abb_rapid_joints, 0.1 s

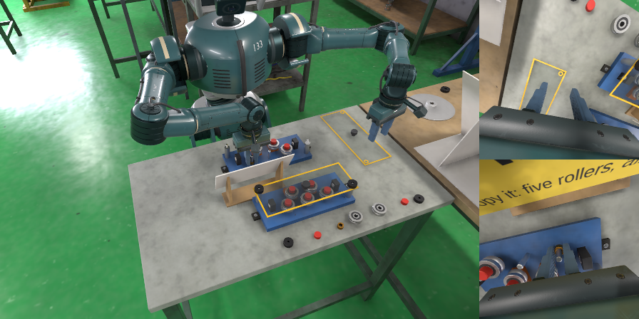R joints 97 19 -107 125 -94 74 -74, 289 -27 894, 1 0 -100, 0 -100 0, 17. L joints 95 70 -88 108 -87 96 -132, 418 349 990, -1 1 -100, 18 -98 -1, 45. Torso joints 382. Base. Camera 972 -290 1656, -66 21 -72, 34 94 -3
T_ROB_R: MoveAbsJ [96.6,18.6,-107.2,125.0,-93.8,74.1,-73.7], vmax, fine, tool0;
T_ROB_R: g_MoveTo 16.6;
T_ROB_L: MoveAbsJ [94.6,70.4,-87.9,108.1,-86.8,96.4,-131.7], vmax, fine, tool0;
T_ROB_L: g_MoveTo 44.6;
Set_torso [381.8];
Set_base [0.0,0.0,0.0];

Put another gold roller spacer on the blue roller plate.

T_ROB_R: MoveAbsJ [96.4,18.8,-107.2,124.8,-93.5,73.9,-74.2], vmax, fine, tool0;
T_ROB_R: g_MoveTo 31.6;
T_ROB_L: MoveAbsJ [94.0,65.4,-87.8,105.4,-87.1,95.9,-130.4], vmax, fine, tool0;
T_ROB_L: g_MoveTo 31.6;
Set_base [0.0,0.1,0.0];
